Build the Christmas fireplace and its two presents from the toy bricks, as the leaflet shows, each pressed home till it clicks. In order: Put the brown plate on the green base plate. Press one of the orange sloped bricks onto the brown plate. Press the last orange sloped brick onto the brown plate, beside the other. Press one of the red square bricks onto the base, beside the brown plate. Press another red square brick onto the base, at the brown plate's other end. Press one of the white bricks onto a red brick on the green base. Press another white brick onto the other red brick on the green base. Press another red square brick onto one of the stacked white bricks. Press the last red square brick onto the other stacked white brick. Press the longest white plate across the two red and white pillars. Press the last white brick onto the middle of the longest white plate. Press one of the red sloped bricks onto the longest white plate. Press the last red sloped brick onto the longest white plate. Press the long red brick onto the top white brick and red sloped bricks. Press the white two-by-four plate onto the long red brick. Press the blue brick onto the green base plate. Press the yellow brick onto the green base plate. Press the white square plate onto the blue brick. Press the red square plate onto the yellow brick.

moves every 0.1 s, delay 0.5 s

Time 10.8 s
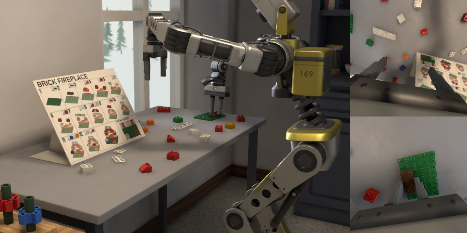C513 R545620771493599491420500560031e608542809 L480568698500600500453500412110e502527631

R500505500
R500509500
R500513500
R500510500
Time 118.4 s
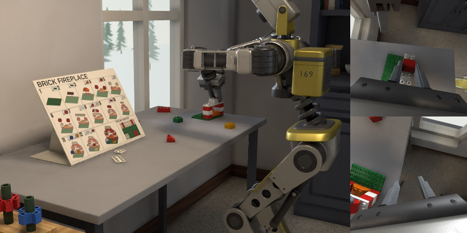C513 R543610817477597501505500600050e625537811 L548605778531586540580500440030e517549686

hold
hold
L500508500
L500512501
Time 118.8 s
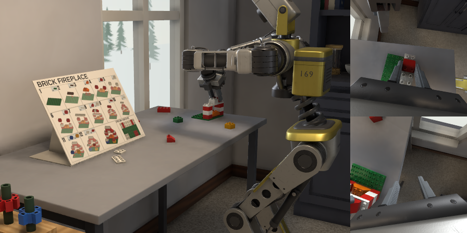C513 R543610817477597501505500600050e625537811 L548605778530586540580500440030e516549686

L501514501
L501515501
L500510501
L500505500
L500503500
hold
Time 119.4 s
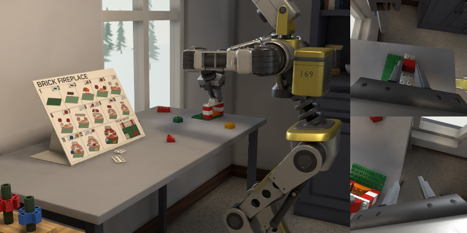C513 R543609817477597501505500600050e625537811 L548605779531586540580500440030e517550686

hold
hold
L500503500500500500519
hold
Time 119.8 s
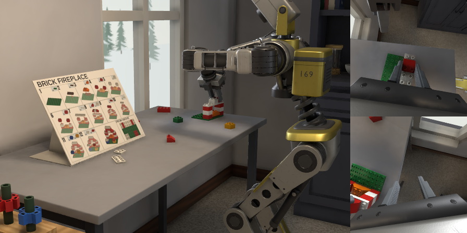C513 R543610817477597501505500600050e625537811 L548605779530587540580500440030e517549686

hold
hold
L500498500
L500487500e499489499
L500476500
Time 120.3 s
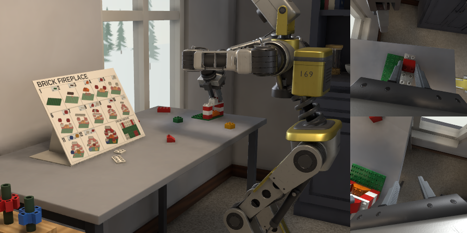C513 R543610817477597501505500600050e625537811 L548605778530587540580500440047e517549686

L500481500
L500493500
hold
hold
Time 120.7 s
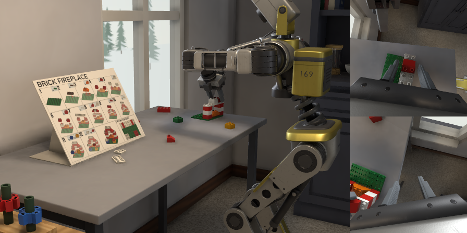C513 R543610817477597501505500600050e625537811 L548605778530587540580500440049e517548686

L500500500500500500463
hold
L500501501
hold
